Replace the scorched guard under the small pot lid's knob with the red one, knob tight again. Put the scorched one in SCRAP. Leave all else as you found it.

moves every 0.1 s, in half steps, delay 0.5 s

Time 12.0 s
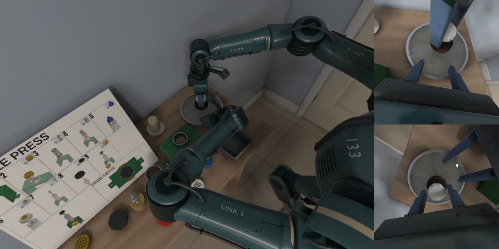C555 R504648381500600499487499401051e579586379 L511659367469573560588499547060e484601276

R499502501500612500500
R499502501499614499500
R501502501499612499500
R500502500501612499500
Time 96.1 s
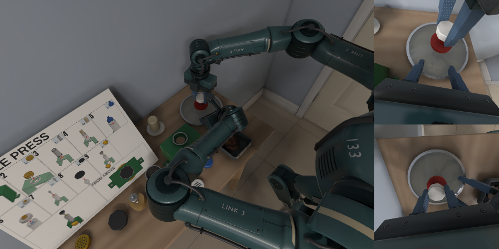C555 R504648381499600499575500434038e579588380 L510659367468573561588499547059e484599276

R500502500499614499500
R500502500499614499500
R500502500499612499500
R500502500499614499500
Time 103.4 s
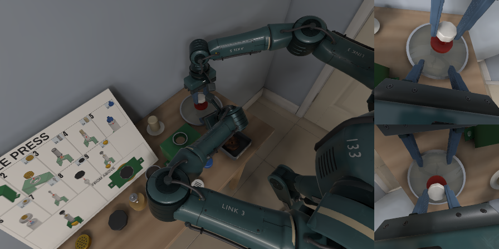C555 R504648381499600500414499450038e578585379 L510659367468573560588499547060e484599276

R499502501500520500500
hold
hold
R499502501500504500524
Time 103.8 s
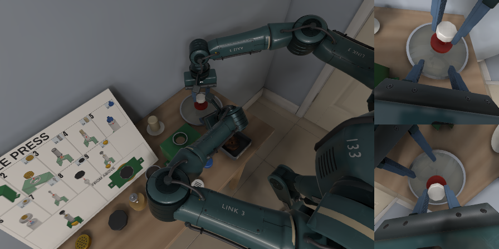C555 R504648381500600499400500499038e578584378 L510659367468573560588499547060e484599276

hold
hold
hold
hold
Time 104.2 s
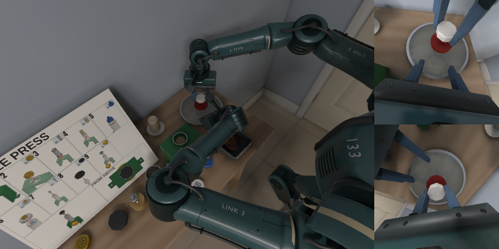C555 R504648381500600500401500515037e578584378 L510659367469573560588499547060e484599276

hold
R499498501
R499482501
R501460501 L500514500
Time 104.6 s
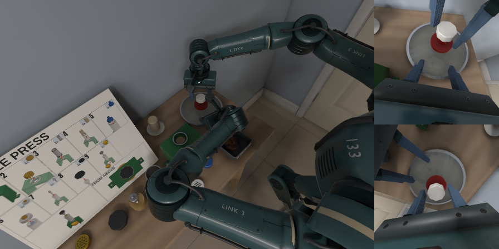C555 R504648381500600500401500517059e578584378 L510659367469573561588499547060e484599276

R514434506e517456504 L500500500e503488506
R533422513e536442516 L499480499e501476501
R566430521 L499456493493500498500e500462494
R588450525499500499500 L498442486486500494500
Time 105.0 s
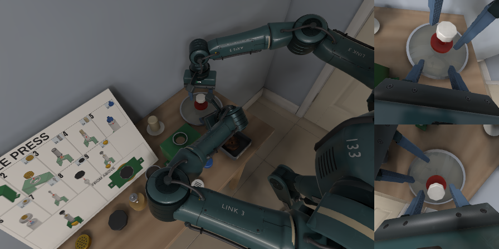C555 R504647381500600500401500517061e578584378 L510659367469573560588499547060e484599276

R598468530 L497450479478500490500
R594482528 L494462473471500486500
R575488523 L494468467468500483500
R552492515 L496470466468500483500
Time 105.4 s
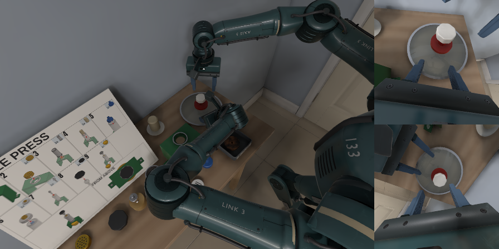C555 R509633383499600500401499517061e582575379 L510657366469575559588499547060e484597276

R525498507 L496474463468500483500
R508502503 L496476460468500483500
L496476463472500485500
L497480470478500488500e503484497
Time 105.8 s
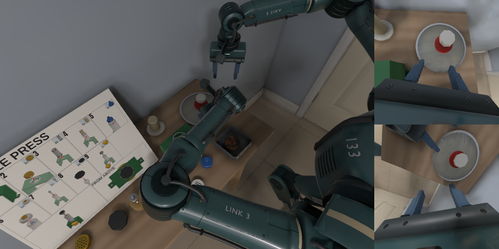C555 R529626389499600500401499517061e602565390 L509646361476586545588500547060e485588274

L498488483488500492500
hold
hold
hold
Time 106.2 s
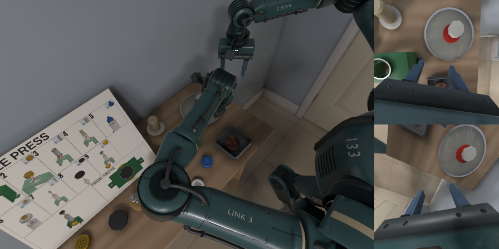C555 R534626390500600500401500517061e608564393 L508640353487596523588500547060e485583272

hold
hold
R500498500
hold
hold
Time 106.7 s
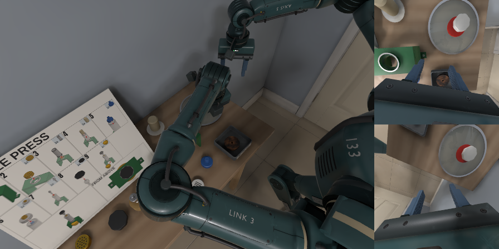C555 R534626391500600500401500517061e608564393 L508638350492598516588500547060e485581272

hold
hold
hold
hold
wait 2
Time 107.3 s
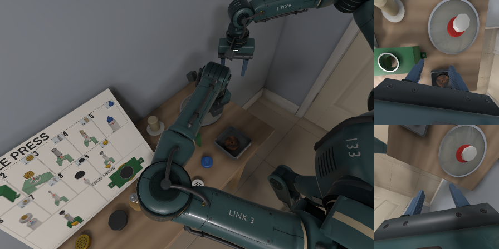C555 R534625391500600500401500517061e608564393 L508638350492598516588500547060e485581272

hold
hold
hold
hold
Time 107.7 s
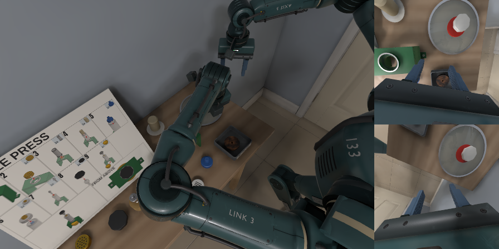C555 R534625391500600500401500517061e608564393 L508638350492598516588500547060e485581272

hold
hold
hold
hold
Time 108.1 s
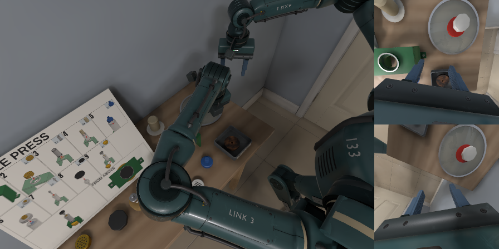C555 R534625391500600500401500517061e608564393 L508638350492598516588500547060e485581272

done
